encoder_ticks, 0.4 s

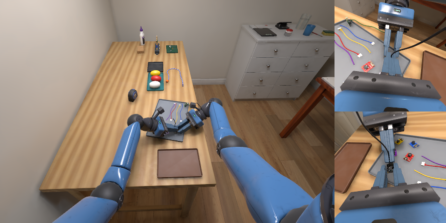R joints 15 46 36 54 -107 70, 622 -178 22, -16 84 -51, 98 18 0, 21. L joints -19 33 63 53 -72 110, 621 -148 37, 10 -84 -53, -99 -12 1, 2. Torso joints 580. Camera 110 -15 707, 69 -13 -72, -18 -98 0
2214,2572,2457,2665,834,2839,21,1834,2421,2770,2656,1228,3300,2,580

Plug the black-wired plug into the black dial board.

2214,2572,2456,2663,835,2839,0,1834,2421,2763,2658,1232,3294,18,580
